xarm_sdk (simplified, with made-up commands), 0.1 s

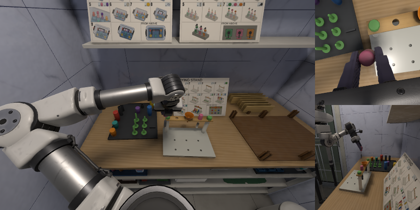R 638 -46 269, 45 0 -89, -1 -100 -1, 24. Base. Camera 255 -1 640, 76 -1 -65, -1 -100 0
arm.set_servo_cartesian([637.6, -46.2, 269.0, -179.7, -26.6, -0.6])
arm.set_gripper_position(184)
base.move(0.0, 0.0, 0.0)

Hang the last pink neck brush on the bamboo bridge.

arm.set_servo_cartesian([630.3, -90.0, 272.0, -179.7, -26.1, -2.1])
arm.set_gripper_position(122)
